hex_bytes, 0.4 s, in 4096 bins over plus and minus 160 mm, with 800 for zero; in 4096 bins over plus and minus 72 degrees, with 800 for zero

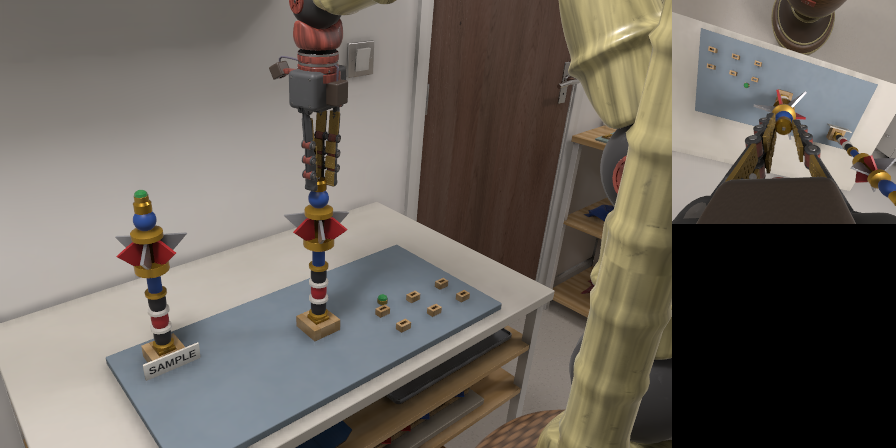R -27 360 908, 0 100 0, -56 0 -83, 26. Base. Camera 1471, 0 44 90, 100 -1 0

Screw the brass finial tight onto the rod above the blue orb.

800800800800800800B99800800800
